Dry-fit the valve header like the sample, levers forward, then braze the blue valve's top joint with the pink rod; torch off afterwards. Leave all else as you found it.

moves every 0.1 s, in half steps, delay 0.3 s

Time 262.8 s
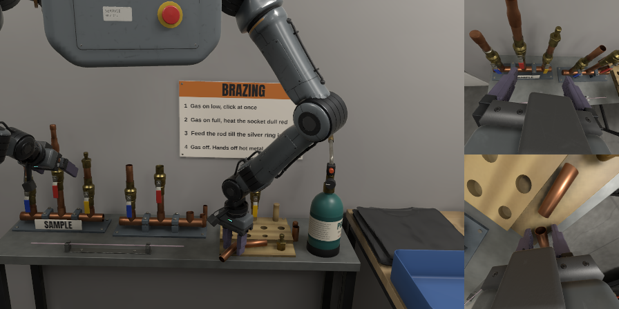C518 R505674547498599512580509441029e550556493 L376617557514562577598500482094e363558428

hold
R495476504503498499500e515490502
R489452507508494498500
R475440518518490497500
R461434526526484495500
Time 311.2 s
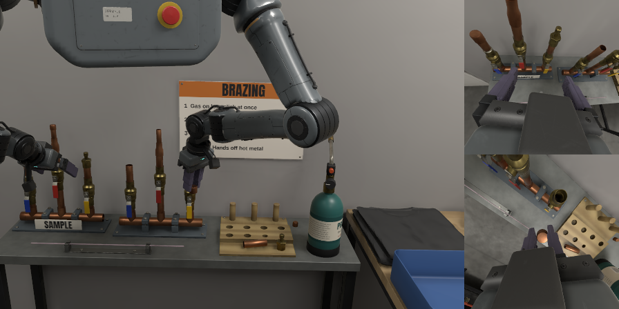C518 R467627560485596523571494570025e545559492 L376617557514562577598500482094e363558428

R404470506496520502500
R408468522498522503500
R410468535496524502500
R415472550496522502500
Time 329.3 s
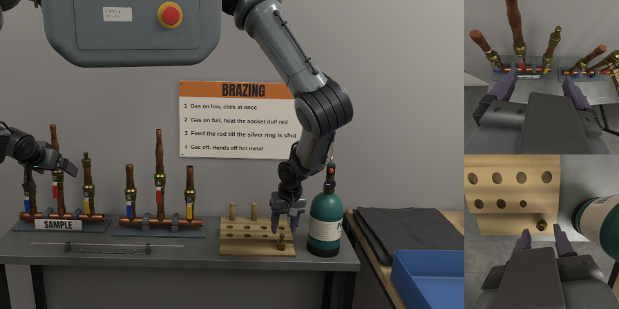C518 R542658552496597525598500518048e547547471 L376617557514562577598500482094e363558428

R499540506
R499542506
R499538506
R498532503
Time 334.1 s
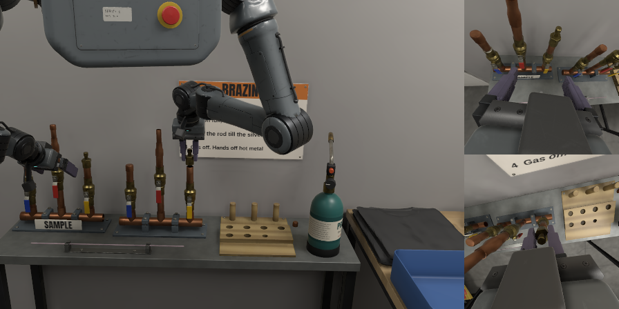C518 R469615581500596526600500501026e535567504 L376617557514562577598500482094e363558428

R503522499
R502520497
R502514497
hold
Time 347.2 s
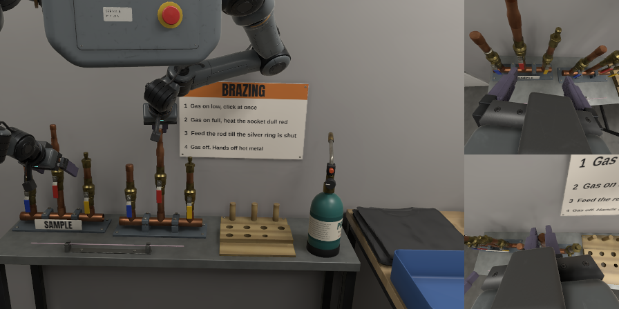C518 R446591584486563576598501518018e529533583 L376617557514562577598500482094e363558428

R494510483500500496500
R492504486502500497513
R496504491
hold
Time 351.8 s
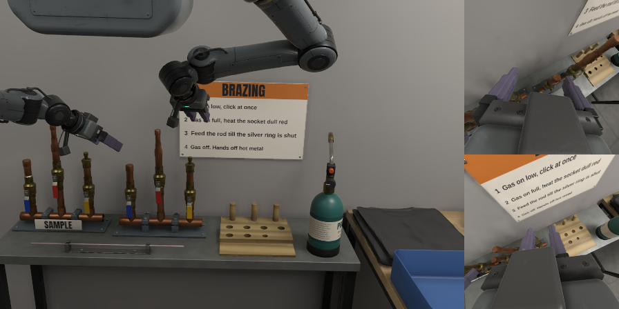C518 R478578572522564573596498472031e552523534 L407603581548562562579500439094e337544472

R496518507487498506500e504524465
R502522508487498506500e506524462
R507524509487498506500e505524459
R513524510485498505500e507524453
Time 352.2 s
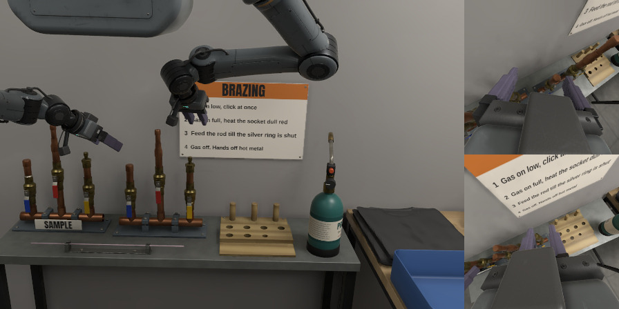C518 R477582573519571567596500473031e553528527 L407603581548562562579500439094e337544472

R520528509484498507500e508522447
R529532506484496507500e510520443
R539534504484496504500e511518442
R548536501484498504500
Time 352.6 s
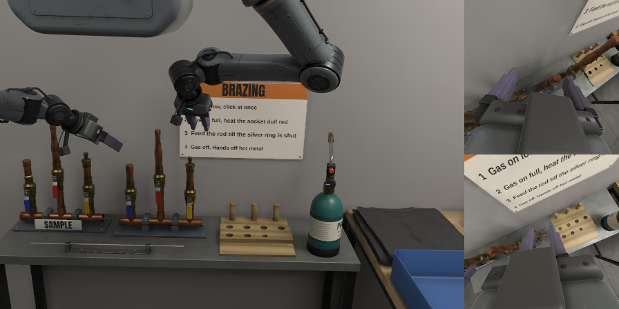C518 R480588575514579559597501475031e554534516 L407603581548562562579500439094e337544473

R559536495483498506500
R569538489484498504500e515504432
R576538485485498503500e516498433
R584536480485498503500e515498432
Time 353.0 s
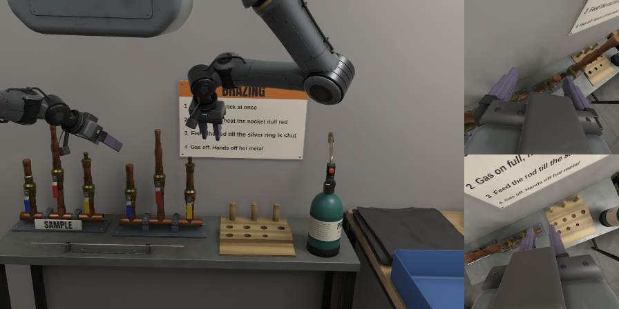C518 R490596575510587548597502477031e556537502 L407603581548562562579500439094e337544472

R589534471486498504500e513492431
R593530464486498504500e515488432
R596526459486496501500e513484438
R595522456487496502500e511482442
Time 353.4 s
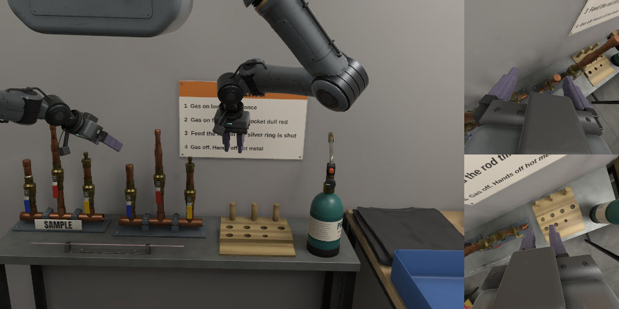C518 R508604570506592538598502478031e559537486 L407603581548562562579500439094e337544473

R595518454487498502500e510480443
R592512450488498500500e510476448
R587504451491496499500e511474453
R580500452491496499500e511476458
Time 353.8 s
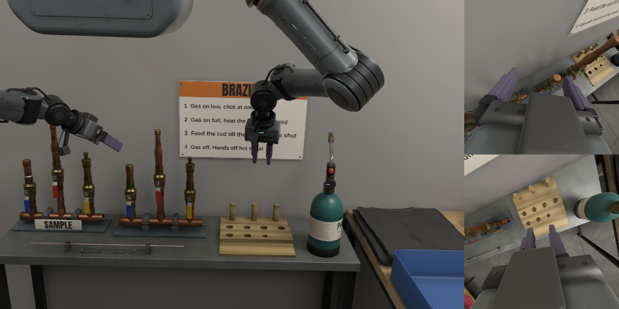C518 R530609560504596528598502481031e562532473 L407603581548562562579500439094e337544473

R573498455491498499500e508476463
R566496460493498500500e508476467
R559494463496496500500e507476472
R550492467496496500500e507480476
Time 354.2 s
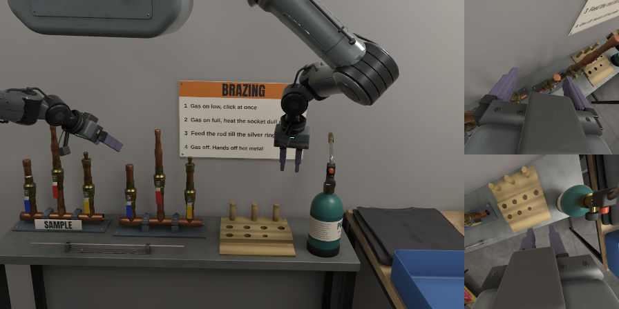C518 R548609550503598522599501483031e564527463 L407603581548562562579500439094e337544472

R541490473496498500500e506484482
R532492482e503488488
R523494485498500499500
R512498491498500499500
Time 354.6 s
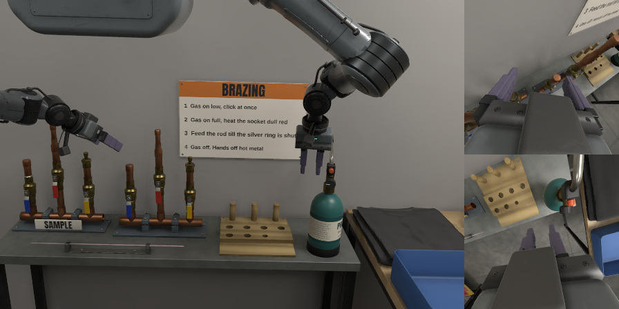C518 R559607542502598518599500486031e566522457 L407603581548562562579500439094e337544472

R505498496
hold
R500500500
hold
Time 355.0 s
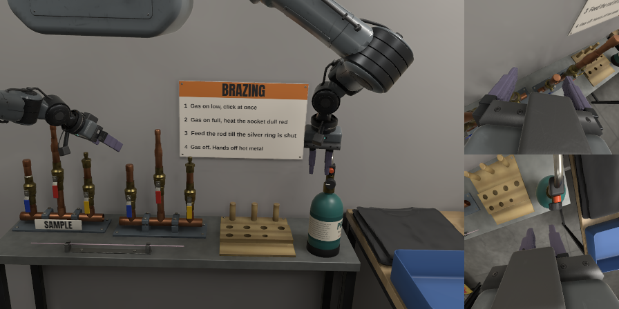C518 R562607540503598517599500486031e566520456 L407603581548562562579500439094e337544472

R499500502500500500519
R513504510
R529508522
R540512535
R546514544
R539514548500498500500
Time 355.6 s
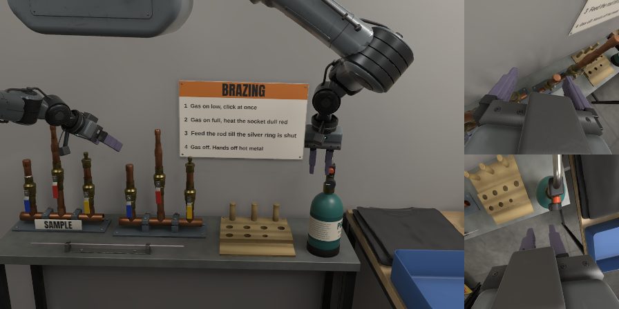C518 R564607542503598517599500486031e567521458 L407603581548562562579500439094e337544472

R526512550
R513512545
R506512541
R503508527
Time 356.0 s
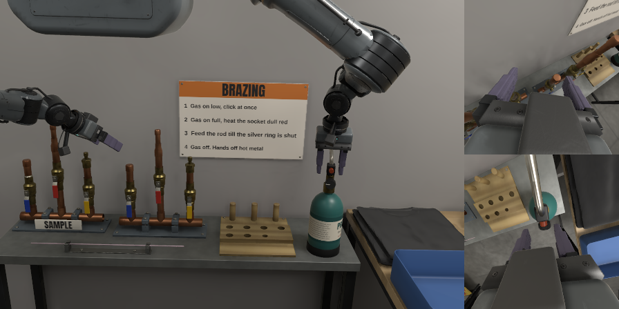C518 R573610551502598517599500487050e569523469 L407603581548562562579500439094e337544472

hold
hold
R500500500500500500460
R502498501500500500460
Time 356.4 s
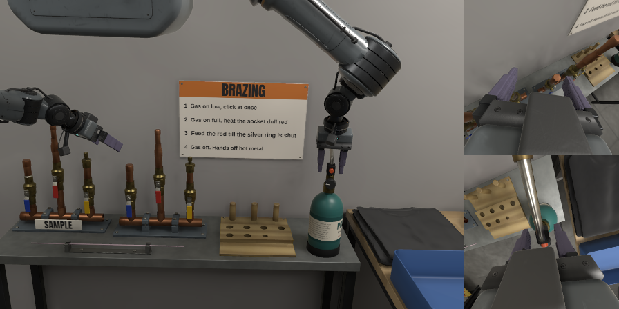C518 R575612559502598517599500487050e568526475 L407603581548562562579500439094e337544472

R500498500500500500460
R500500500
R500500500500500500460
R500500500500500500469
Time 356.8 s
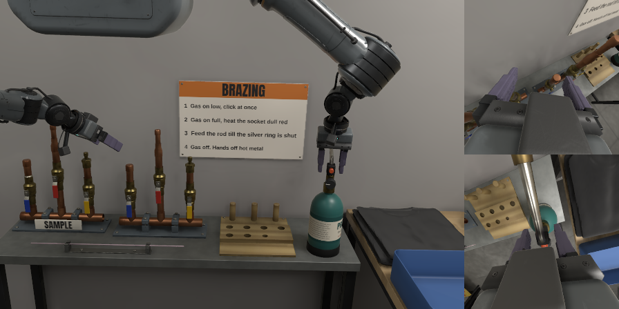C518 R575612559502598517599500487050e568526475 L407603581548562562579500439094e337544472

hold
hold
hold
hold
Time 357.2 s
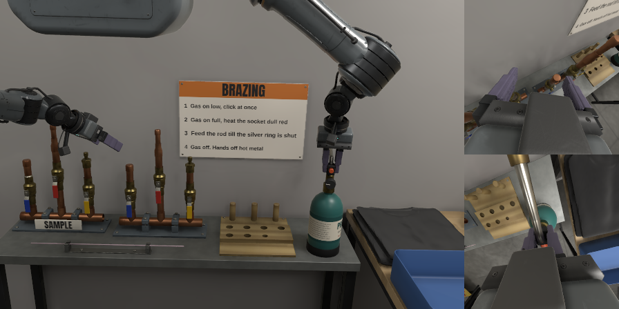C518 R575612559502599517599500487024e568526475 L407603581548562562579500439094e337544472

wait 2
R498486499 L501502494505502503460
R498472496 L504504486510504506460
R499464486500502500500 L507506476513508510460
R496468472501504498500 L509508473518510513500
R482476448501504498500 L509512466524512514500
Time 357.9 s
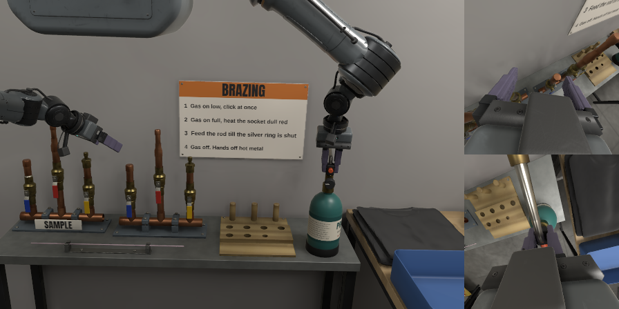C518 R574611558502599516599501487024e569525475 L407604580548561564578504438094e337544471

R473486428499506502500 L510514459528514516500
R472492421496508502500 L513514459528516519500
R472494421497508501500 L512514460528514519460
R465494426500508500500 L513512459527514518473
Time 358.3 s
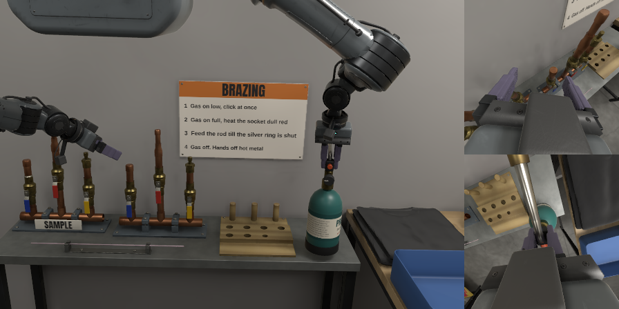C518 R570606547503598517599500483024e569521463 L409606572548554569570524433092e337541464

R455498427500510500500 L514512457527514518500
R443500436499512502500 L510512459527514518500
R434500447498512503500 L512512460528514516500
R428502460500512504500 L513512459529516517500
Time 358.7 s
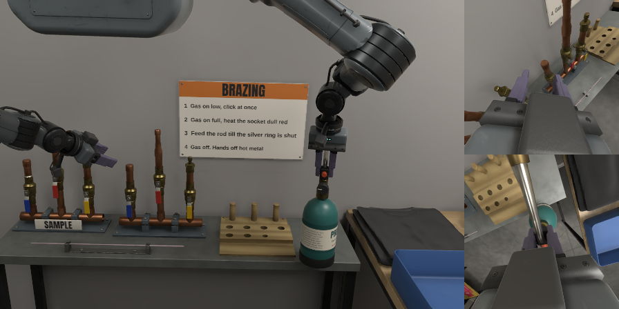C518 R562606530505598517597499476024e562518446 L411609563549546574557547433050e338538459

R422504468499514502500 L513512459528516519500
R415506478498514503500 L514514457527514518500
R415506487499514506500 L513512459527514518500
R415504494500514504500 L514512457527514518500
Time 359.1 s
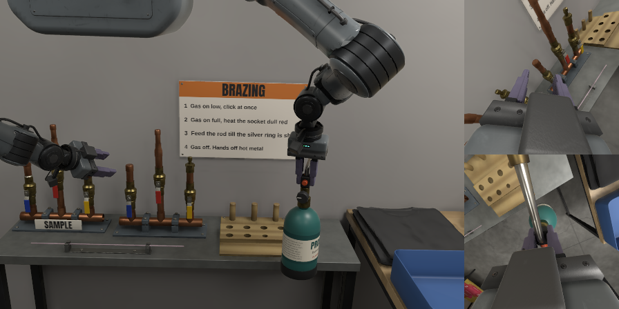C518 R546608520507599515594499466024e553520437 L414611553552537577541568440050e338537457

R414504496499516502500 L514514457527516518500
R412508495500514504500 L514514457528516516500
R413508498501514505500 L513512459528514516500
R415506494500514504500 L514512457527514518500
